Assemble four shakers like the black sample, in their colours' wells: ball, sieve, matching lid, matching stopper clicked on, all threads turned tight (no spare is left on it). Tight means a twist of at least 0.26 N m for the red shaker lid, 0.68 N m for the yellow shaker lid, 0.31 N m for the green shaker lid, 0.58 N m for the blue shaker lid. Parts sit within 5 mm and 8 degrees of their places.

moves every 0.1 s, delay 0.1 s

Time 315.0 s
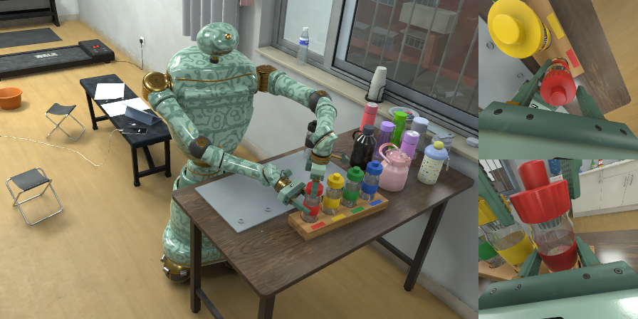C532 R583748564574521437435500424061e474716613 L580731568500600500482500402073e589675640

hold
L499499500500500500460
L499499501500500500460
L499499501500500500460
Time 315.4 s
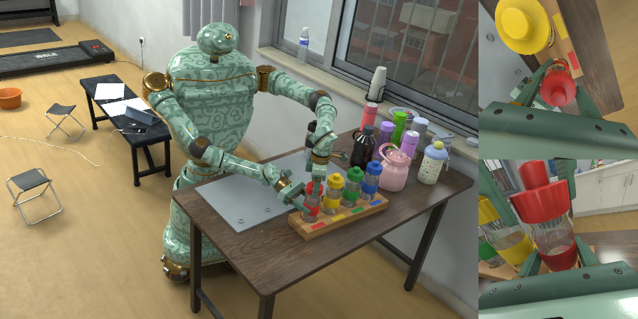C532 R583748564574521437435500424061e474716613 L581731568500600500487500401059e589675640

L500499501500500500490
L500500500500500500490
L500501500500501500490
L499502501
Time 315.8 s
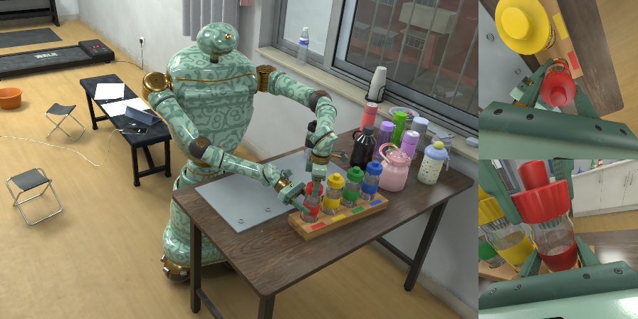C532 R583748564574521437435500424061e474716613 L581731568500600500487500401058e589675640

hold
L500502501500503500500
L500501501500523500500
L500501501500544500500
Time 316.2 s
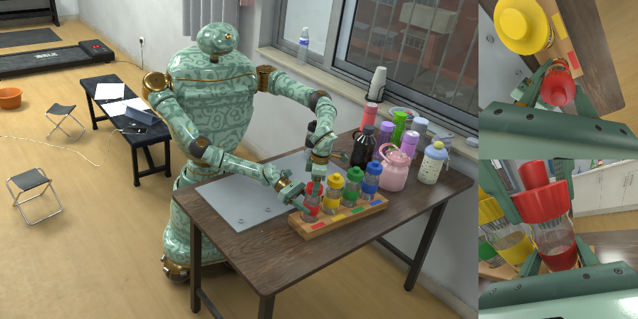C532 R583748564574521437435500424061e474716613 L581731568500600500482500402058e589675640

L499502501500555500500
L499501501500558500500
L499501501500559500500
L499501501500559500500
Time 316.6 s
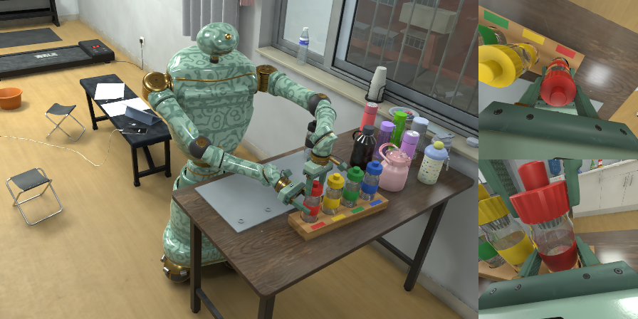C532 R583748564574521437435500424061e474716613 L580731568500600500418500443058e589678640

L499501501500558500500
L499501501500558500500
L500501501500557500500
L499502501500559500500
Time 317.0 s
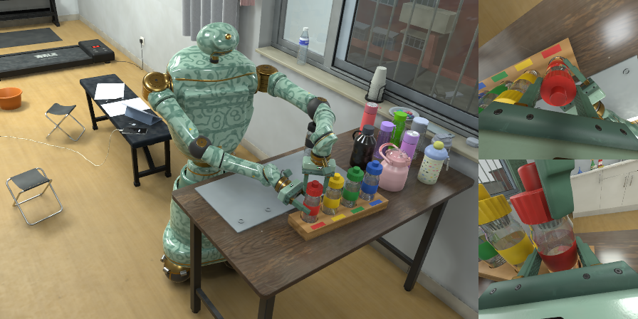C532 R583748564574521437435500424061e474716613 L580731568500600500403500522058e588682640

L499501501500558500500
L499501501500558500500
L500501501500558500500
L500501501500558500500
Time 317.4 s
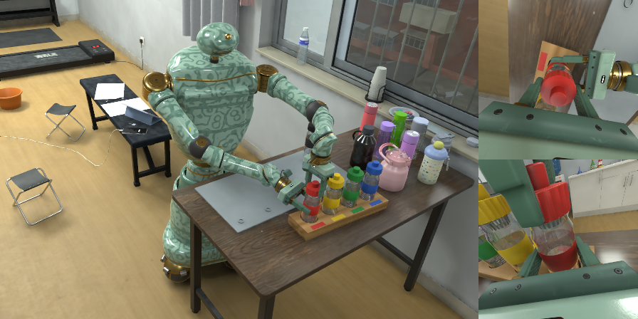C532 R583748564574521437435500424061e474716613 L580731568500600500451500587058e587686639

L499501501500558500500
L499501501500557500500
L499501501500558500500
L499501501500559500500
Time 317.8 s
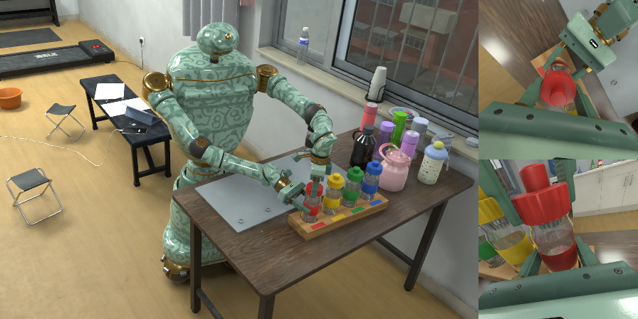C532 R583748564574521437435500424061e474716613 L580731568501600500531500595058e586689639

L500501501501558501500
L499501501501557501500
L499501501500558500500
L499501501500555500500
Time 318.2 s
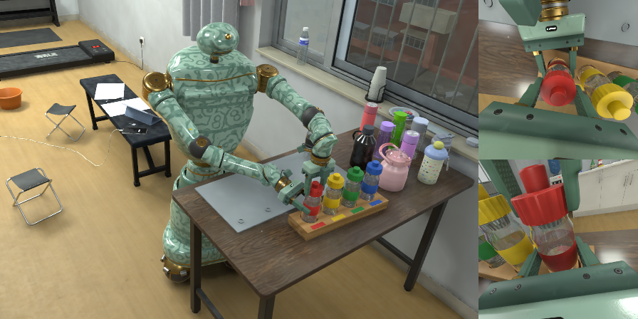C532 R583748564574521437435500424061e473716613 L581731568501600500595499531058e584693638

L499501501500535501500
L499501501500513501500
hold
hold
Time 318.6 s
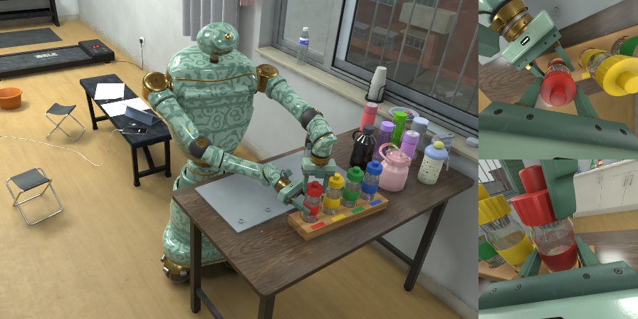C532 R583748564574521437435500424061e474716613 L581731568501600500600499501058e583694638

L499501501501500501514
hold
hold
hold
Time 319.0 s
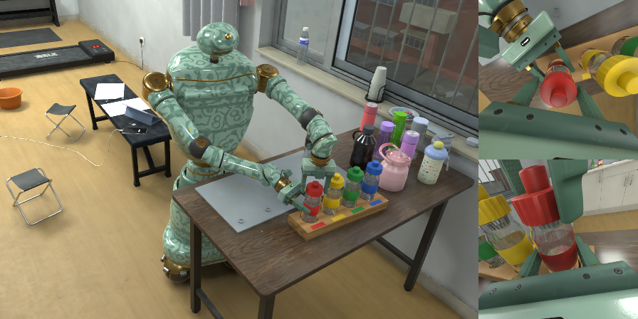C532 R583748564574521437435500424061e474716613 L580732568500600500600500500072e583694638

L500499501499496500500
L500499501500477500500
L500499501500456500500
L500498500500445500500
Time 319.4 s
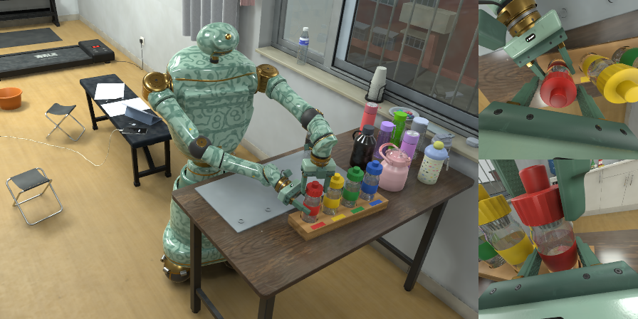C532 R583748564574521437435500424061e474716613 L580732568500600500598500522072e584694638

L500498500500443500500
L500499500500442500500
L500499500500442500500
L500499501500443500500
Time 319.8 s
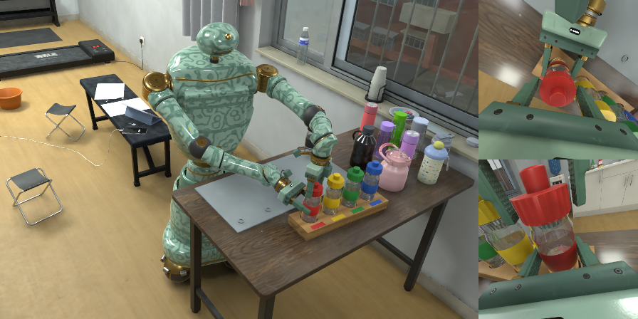C532 R583748564574521437435500424061e474716613 L581732568500600500541500591072e586690639

L500499501500442500500
L499499501500442500500
L499499500500442501500
L500499500500443501500
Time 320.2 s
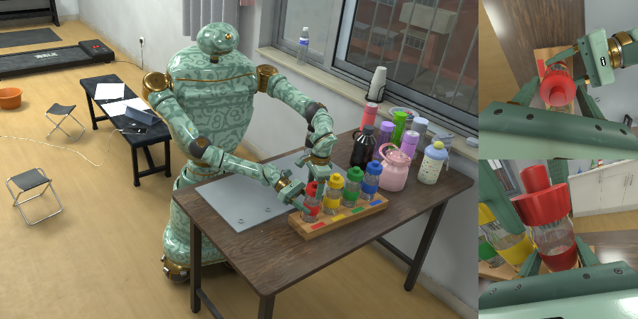C532 R583748564575521437435500424061e474716613 L580732568500600500470500595072e587688639

L500499501500442500500
L500499501501442500500
L500498500500443500500
L500499500500443500500
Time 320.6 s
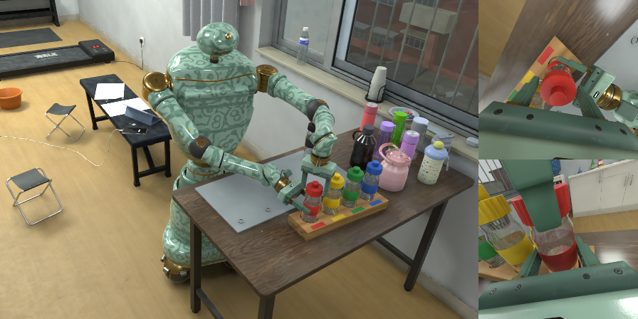C532 R583748564574521437435500424061e474716613 L581732568500600500409500542072e588684640

L499499501500442501500
L499499501500442501500
L500499501500443500500
L500499500500443500500
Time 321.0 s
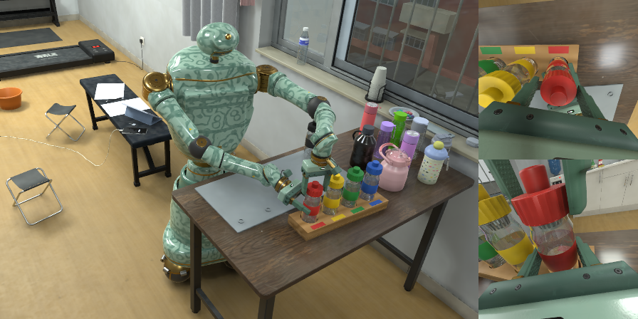C532 R583748564574521437435500424061e474716613 L580732568500600500408500461072e588681640

L500499500500442500500
L499499500500442500500
L499499501500446500500
L500499501499465500500
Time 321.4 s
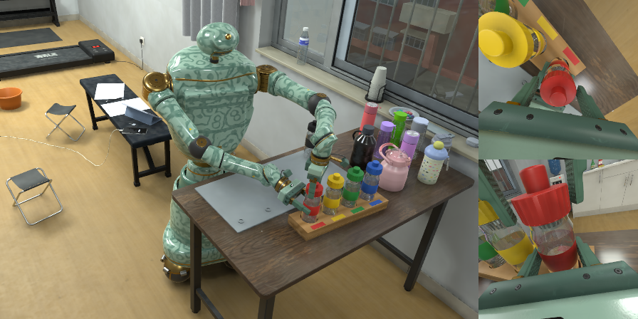C532 R583748564574521437435500424061e474716613 L581732568500600501466501406072e588678640

hold
hold
hold
L499499500500500500460
L499499501500500500460
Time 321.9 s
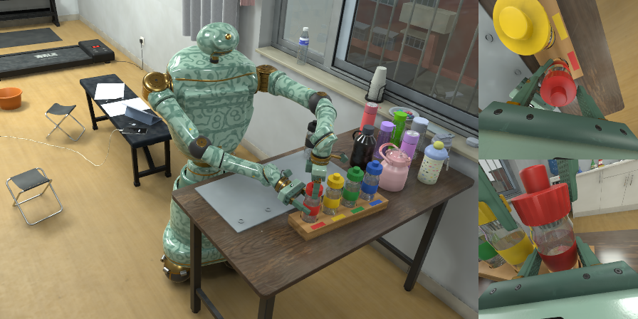C532 R583748564574521437435500424061e474716613 L581732568500600500486500401072e589676640

L500499501500500500460
L500499501500500500490
L500500500500500500490
L499501500500500500490
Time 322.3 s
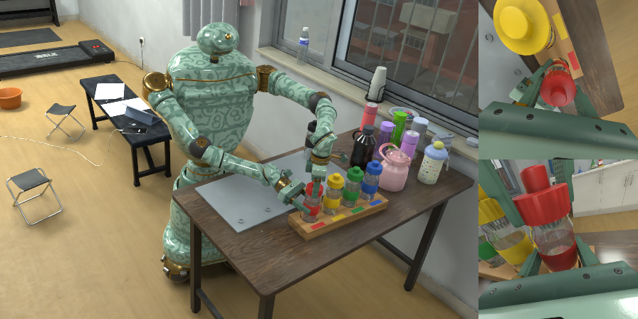C532 R583748564575521437435500424061e474716613 L581732568500600500487500401058e589676640

hold
L500502501
hold
L500501501
L500501501500511500500
L500501501500530500500
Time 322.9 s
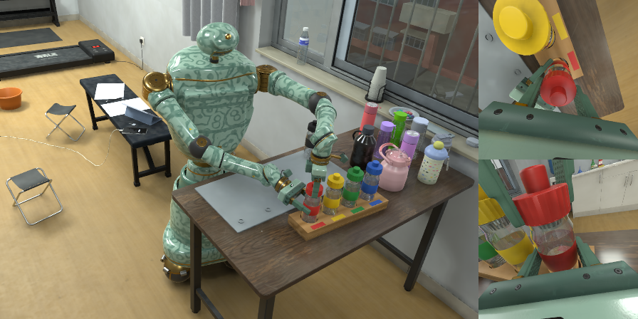C532 R583748564574521437435500424061e474716613 L581732568500600500485500401058e589676640

L499501501500544500500
L499501501500550500500
L500501501500551500500
L500501501501551500500
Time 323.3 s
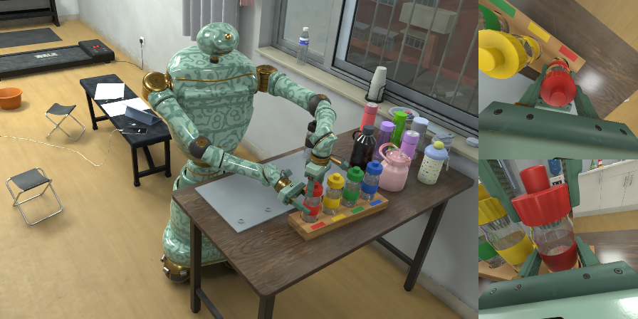C532 R583748564574521437435500424061e474716613 L581732568500600500431500428058e589679640

L500501501500550500500
L499501501500550500500
L499501501500550500500
L499501501500550499500
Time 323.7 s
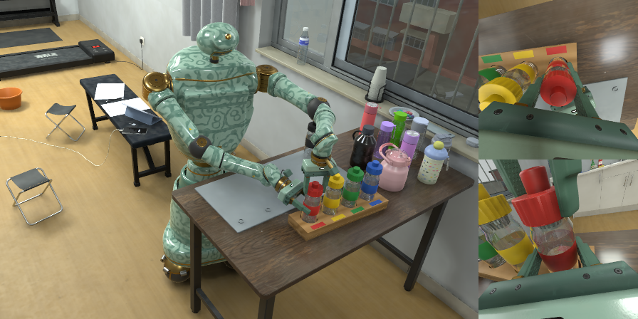C532 R583748564574521437435500424061e474716613 L581732568500600500400500500058e588683640

L500501501500550500500
L500501501500550500500
L500501501500546500500
L499500501500538499500
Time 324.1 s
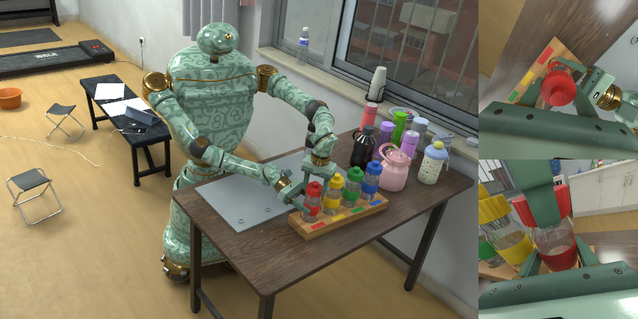C532 R583748564574521437435500424061e474716613 L581732568500600500419500558058e587685639

L500500501500529500500
L500501501500521500500
L500501501500514500500
L500501501500511500500
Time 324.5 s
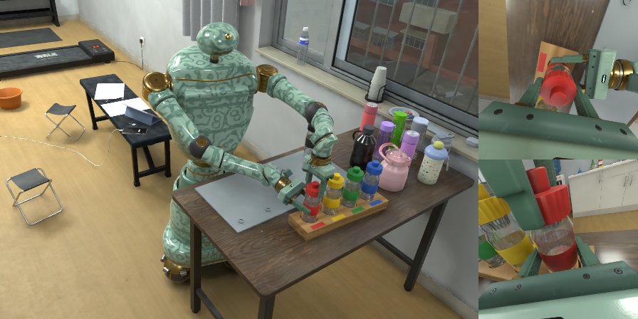C532 R583748564574521437435500424061e474716613 L581732568500600500447500585058e587687639

L500501501500509500500
L500501501500508500500
L500501501500508500500
L500501501500508500500
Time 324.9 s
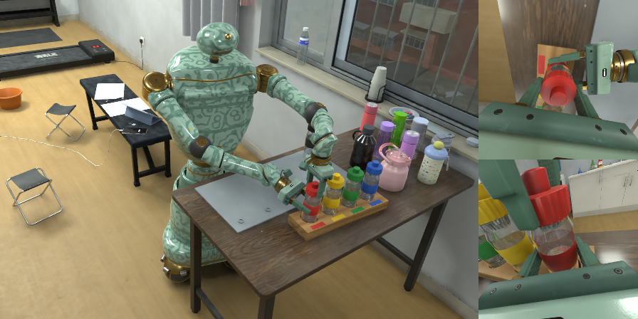C532 R583748564574521437435499424061e474716613 L581732568500600500458500591058e587688639

L500501501500508500500
L499501501500508500500
L499501501500508500500
L500501501500508500500
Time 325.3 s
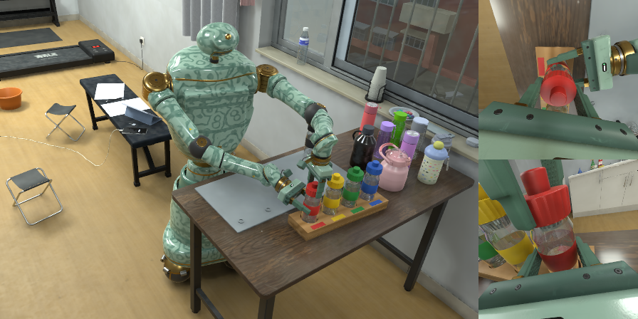C532 R583748564574521437435499424061e474716613 L581732568500600500470500595058e586688639

L500501501500509500500
L500501501500509500500
L500501501500509500500
L500501501500509500500
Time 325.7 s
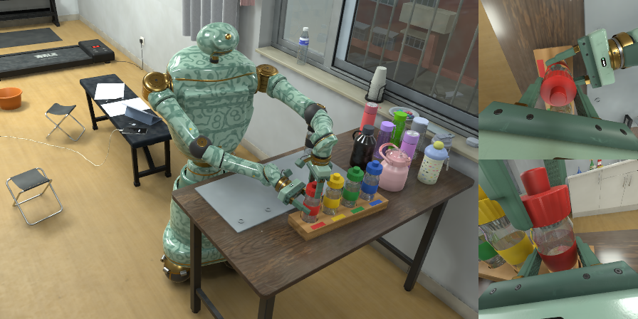C532 R583748564574521436434499424061e474716613 L581732568500600500482500598058e586689639

L500501501500508500500
R500499500500500500500 L500499500500499500500
hold
hold
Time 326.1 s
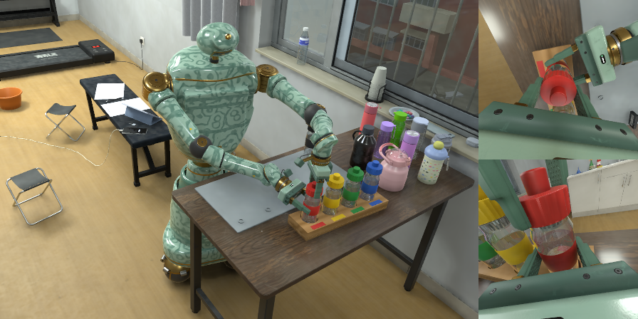C532 R583748564574521436435499424061e474716613 L581732568500600500486500599058e586689639

hold
hold
R499500501500501500521 L499500501500498500523
hold
hold
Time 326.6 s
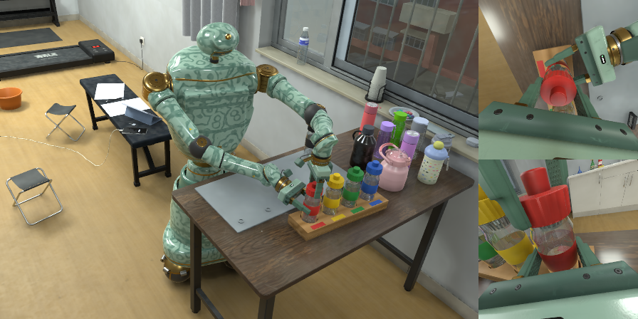C532 R583748564574521436435499424070e474716613 L581732568500600500485500599067e586689639

hold
hold
hold
R500499500500500500460 L500499500500500500460
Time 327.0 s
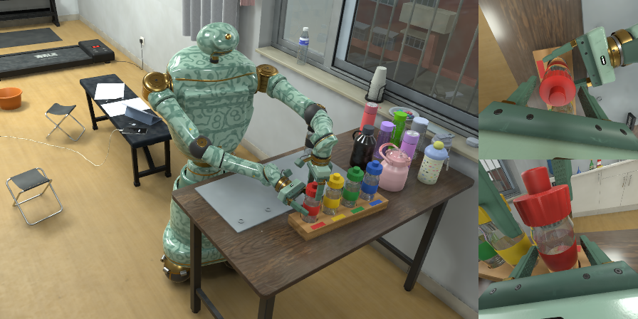C532 R583748564574521436434499425082e474716613 L580732568500600500484500599081e586689639

R500499500500500500460 L500499500500500500460
R500499501500500500460 L500499501500500500460
R500499501500500500490 L500499501500500500490
R500499501500500500490 L500499501500500500490
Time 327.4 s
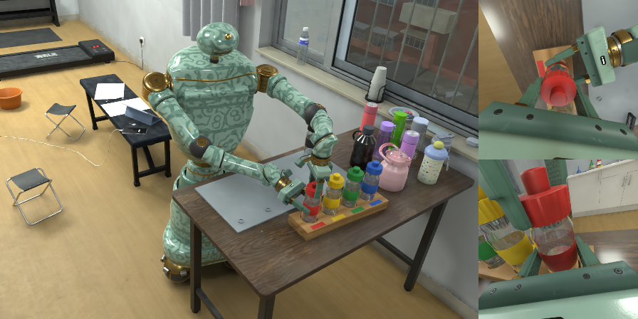C532 R583748564574521436434499425061e474716613 L581732568500600500484500599058e586689639

R500499500500500500490 L499499500500500500490
hold
hold
hold
hold
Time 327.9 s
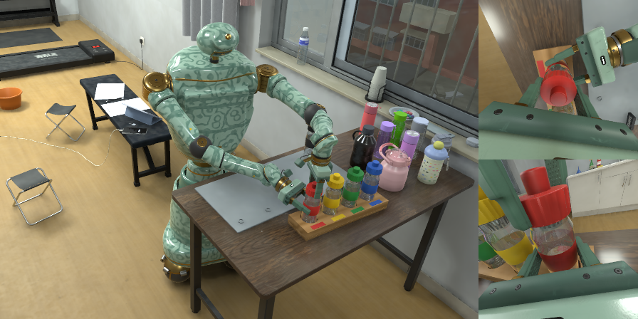C532 R583748564574521436434500425061e474716613 L581732568500600500484500599058e586689639

hold
L500500501500501500500
L500500501500504500500
R500499501 L500501501500506500500
L500502501500507500500
R500499501500499500500 L500499501500499500500
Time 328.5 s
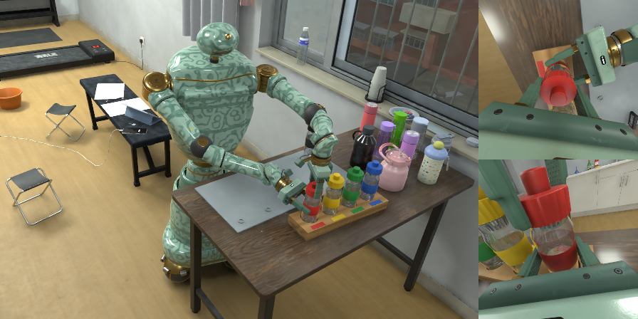C532 R583748564572522434433499426061e475716614 L581732568499600500487500599058e586689639

hold
hold
R499499500 L499499500
hold
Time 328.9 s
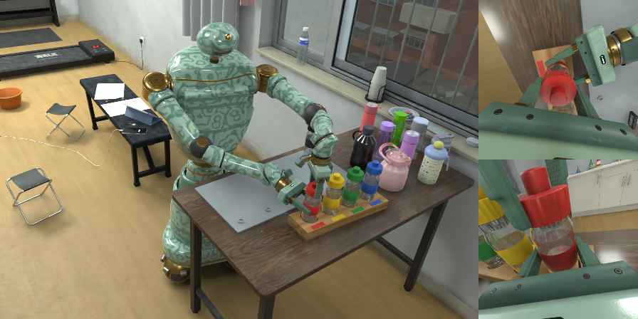C532 R583748564573522436434499425061e474716613 L581732568499600500486500599058e586689639

R500499500500501500521 L500499500500499500523
hold
hold
hold
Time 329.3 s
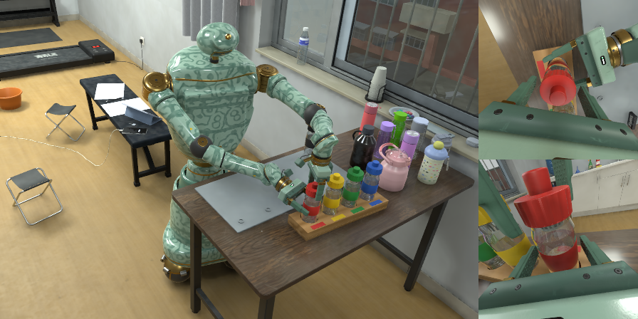C532 R583748564573522435433499425082e474716614 L581732568499600500485500599081e586689639

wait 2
R492496508 L499488501
R483492516 L499475501
R473488523 L499463501
R469485527 L499460501
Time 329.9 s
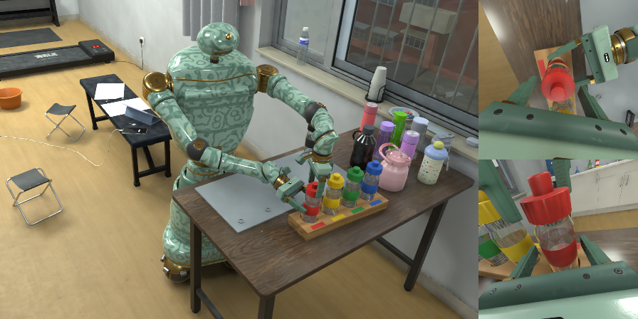C532 R580747567573522435433499425082e469718611 L581727568499600500485500599081e586686638

R466484531 L500464501
R465484532 L500473501
R467484530 L500485501
R470485527
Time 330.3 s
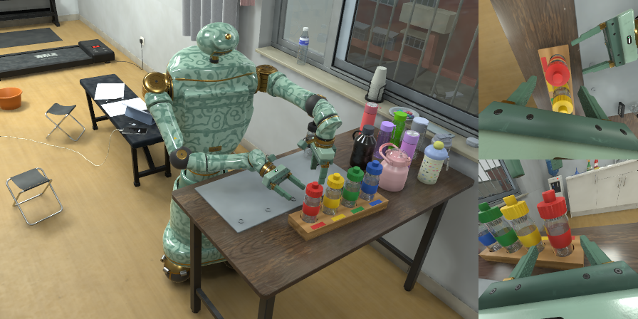C532 R566741579573522435434499425082e454726606 L581713568499600500485500599081e585677637

R476489522
R482492516
R490495509
hold
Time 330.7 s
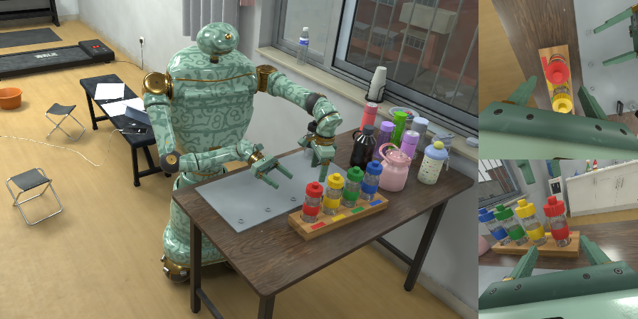C532 R555736588573522435434499425082e445731607 L581712568499600500485499599081e585676637

hold
hold
hold
B500506502
B501516504
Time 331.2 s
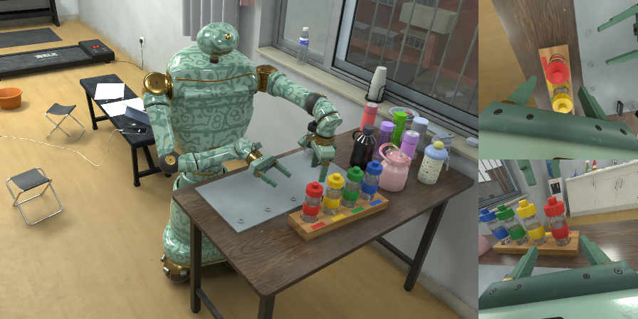C532 R555736589573522435433499425082e445731607 L581712568499600500485499599081e585676637

B501528507
B501539510
B501547513
B501553514
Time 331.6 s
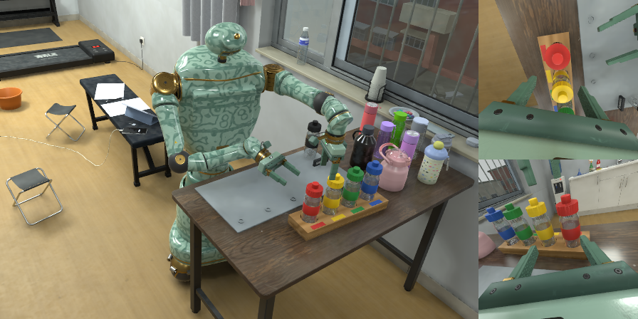C532 R567736594574522436435499424082e457731610 L593712573500600501483499599081e597676643

B501558515
B501560516
B501559516
B502555514
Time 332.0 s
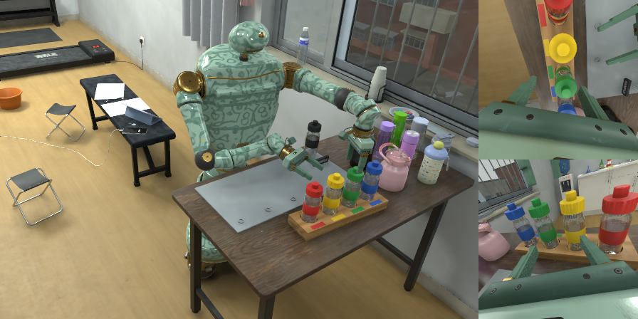C532 R593736606577522440438499421082e483731617 L621712586499600500479499598081e621676656

L499499500 B502547512
B501539511
B500529508
B500517505
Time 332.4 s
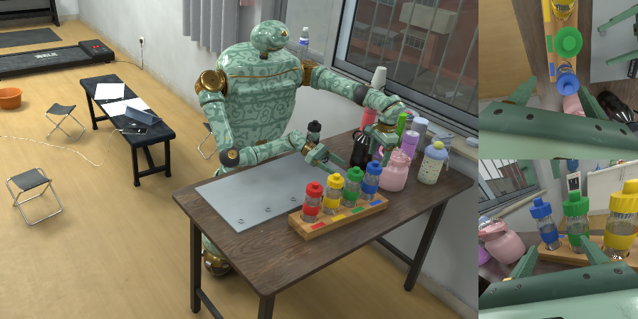C532 R616736616579522442441499419082e505731624 L644712598499600500475499597081e641676667

hold
hold
hold
hold
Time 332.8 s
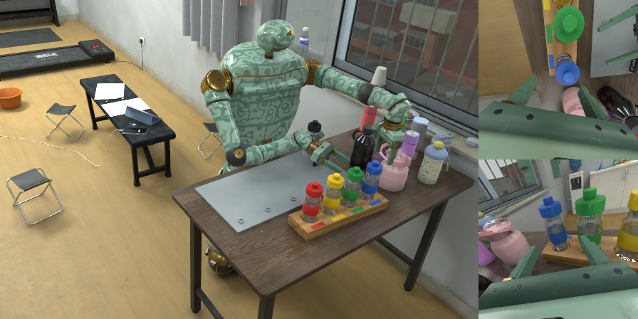C532 R621736619579522443442499419082e510731625 L649712601499600500474500597081e646676670

R492503492500504500500 L489498496500484500504
R482508482500508500500 L477496491500467500500
R474511474500510500500 L468495488500457500500
R472512471500512499500 L467495488500453500500
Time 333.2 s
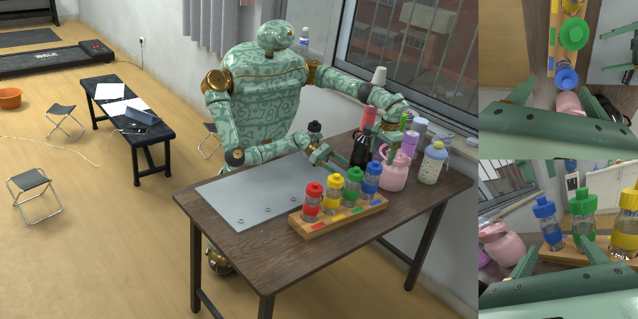C532 R617737615576522439438499422082e507733626 L644712599499600500453500588085e644675669

R470514468500513499500 L467495487500451500500
R469514468499514500500 L466495486500450501500
R469514469499514500500 L466495486500450501500
R471513471500513500500 L466495487500451501500
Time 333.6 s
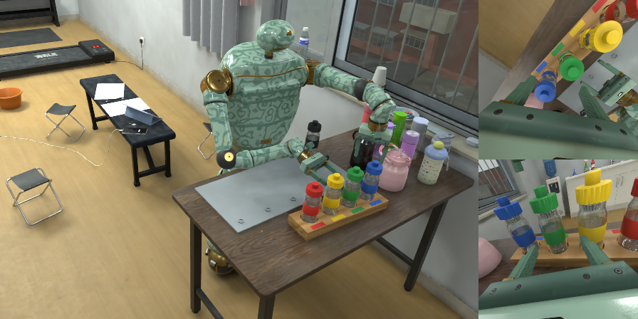C532 R605743602564521427425500434082e500736626 L631710593500600500408500538085e637669664

R476511475500511500500 L466495487500451500500
R482508481500508500500 L466495487500451500500
R490504490 L466495487499451500500
R496500497500502500500 L467498487499451500500
